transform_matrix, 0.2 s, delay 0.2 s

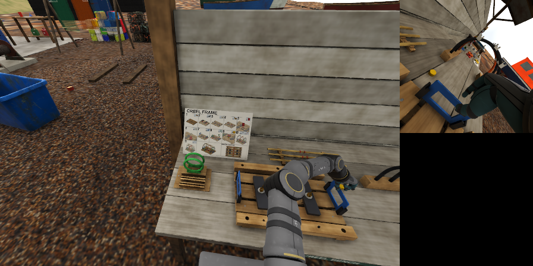R 507 -423 138, -3 -14 -99, -3 -99 14, 9, tips 13 24 104, 13 55 106, 5 36 62. Base. Camera 26 164 816, 75 10 -65, 13 -99 0
matrix: 0.999 -0.027 -0.026 0.507 -0.031 -0.989 -0.144 -0.423 -0.022 0.145 -0.989 0.138; gripper: 0.009; thumb: 0.013 0.024 0.104; index: 0.013 0.055 0.106; middle: 0.005 0.036 0.062
base: 0.000 0.000 0.000

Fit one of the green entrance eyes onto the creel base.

matrix: 0.999 -0.027 -0.025 0.506 -0.031 -0.988 -0.148 -0.420 -0.021 0.149 -0.989 0.140; gripper: 0.010; thumb: 0.013 0.024 0.105; index: 0.013 0.056 0.106
base: -0.027 0.084 0.007
